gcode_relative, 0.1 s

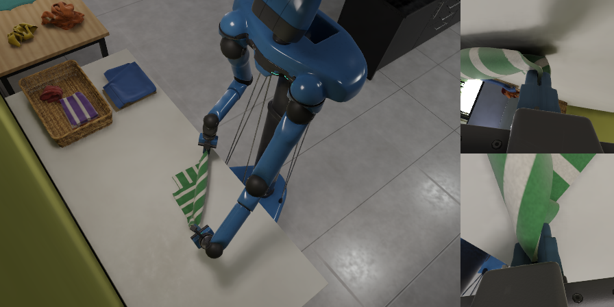R 273 -125 849, 21 14 -97, 70 -71 5, 7. L 556 186 858, -11 -77 -63, 98 1 -18, 3. Base. Camera 964 761 2554, -39 -40 -83, -79 61 8

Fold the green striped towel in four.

T1 G91 G1 X0.0 Y0.0 Z0.0 A0.0 B0.0 C0.0 S41.2
T2 G91 G1 X0.2 Y-0.1 Z0.4 A0.0 B0.0 C0.0 S0.2
